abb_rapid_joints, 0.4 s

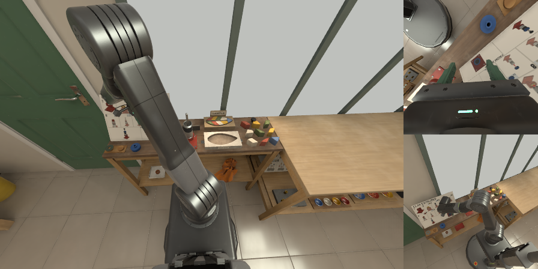R joints -45 34 87 0 58 83, 450 292 186, 0 -1 -100, 62 78 0, 73. Torso joints 478. Base. Camera -91 -2 717, 66 -3 -75, -4 -100 0
MoveAbsJ [-44.6,34.4,87.4,-0.3,58.3,83.1], vmax, fine, tool0;
g_MoveTo 72.9;
Set_torso [478.3];
Set_base [0.0,0.0,0.0];

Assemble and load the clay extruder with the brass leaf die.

MoveAbsJ [-51.1,45.3,82.8,-0.2,52.0,84.3], vmax, fine, tool0;
